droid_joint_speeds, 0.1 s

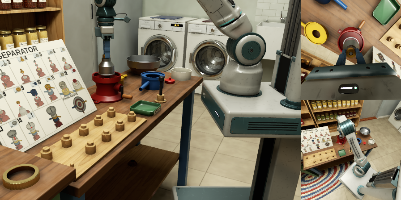R joints 1 37 -31 90 20 60 130, 553 -214 192, -1 -1 -100, -21 98 0, 29. Torso joints 438. Base. Camera 451 1053 451, -7 -94 -34, -100 6 3

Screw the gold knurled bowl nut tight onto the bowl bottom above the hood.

[-0.17, 0.11, -0.29, -0.04, 0.22, 0.07, 1.38, 0.77, 0.003, 0.000, 0.000, 0.00]
